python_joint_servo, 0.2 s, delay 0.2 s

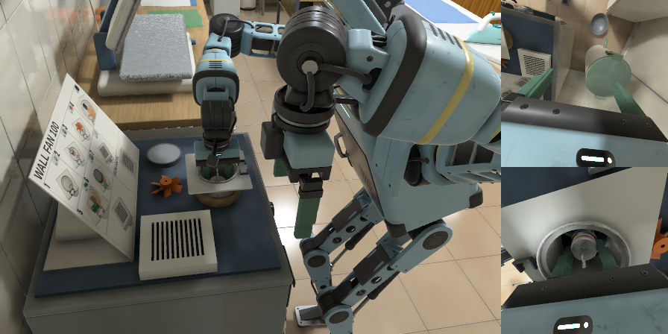R joints 121 17 -105 102 -87 76 -5, 443 -26 898, 0 0 -100, 100 0 0, 43. L joints 20 129 26 94 131 -103 19, 391 425 1250, 0 0 -100, 0 100 0, 110. Torso joints 420. Base. Camera 532 822 1630, -16 -76 -62, -98 17 4
right.servo_j([2.119, 0.291, -1.835, 1.786, -1.514, 1.321, -0.093])
right.gripper.move(0.043)
left.servo_j([0.358, 2.252, 0.453, 1.634, 2.291, -1.795, 0.339])
left.gripper.move(0.110)
torso.move(0.420)
base.move(0.000, 0.000, 0.000)

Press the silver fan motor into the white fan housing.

right.servo_j([2.118, 0.294, -1.836, 1.788, -1.515, 1.320, -0.094])
right.gripper.move(0.054)
